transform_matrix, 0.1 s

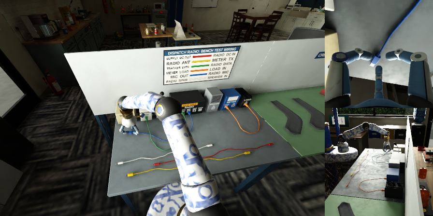R 591 245 19, 0 1 -100, -97 23 0, 35, tips 0 -25 132, 22 13 132, -22 13 132. Base. Head -10 42. Camera 22 137 721, 73 -13 -67, -17 -99 0
matrix: -0.229 -0.973 -0.001 0.591 -0.973 0.229 0.010 0.245 -0.010 0.003 -1.000 0.019; gripper: 0.035; thumb: 0.000 -0.025 0.132; index: 0.022 0.013 0.132; middle: -0.022 0.013 0.132
base: 0.000 0.000 0.000
head: -0.173 0.734

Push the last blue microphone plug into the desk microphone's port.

matrix: -0.229 -0.973 -0.002 0.587 -0.973 0.229 0.010 0.242 -0.009 0.004 -1.000 0.016; middle: -0.022 0.013 0.133
